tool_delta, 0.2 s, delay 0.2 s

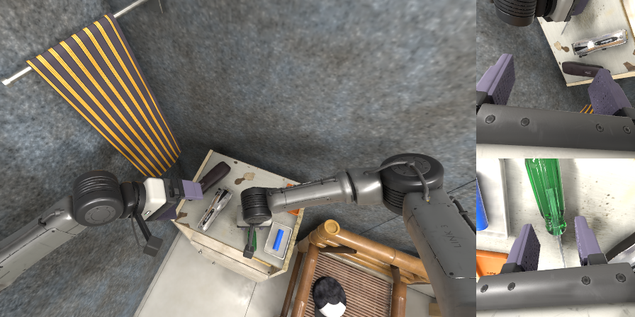R 44 730 186, 0 100 0, -100 0 -1, 46. L -125 503 177, 68 71 21, -68 71 -21, 94. Base. Head -10 60. Camera 767, 0 87 50, 100 0 0

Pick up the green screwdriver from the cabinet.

R500500521500500500500 L500500500
